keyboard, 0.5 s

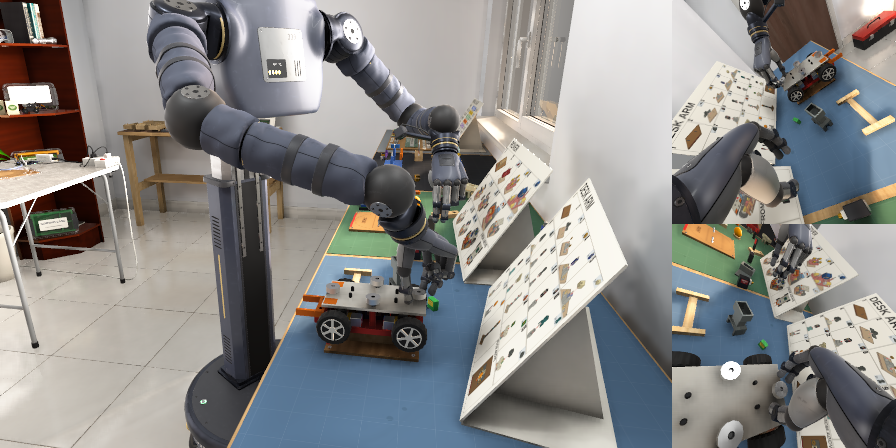R 138 361 689, 0 100 0, 74 1 68, 37, tips 15 21 124, 24 73 125, 6 73 125, -10 40 66, -22 39 59. L 231 321 988, 0 100 0, 7 0 100, 37, tips 14 -20 125, 23 -73 125, 7 -73 125, -10 -40 66, -21 -39 59. Base. Camera 1216, 0 33 94, 100 0 0

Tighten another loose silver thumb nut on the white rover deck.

R> f2 w1 q18
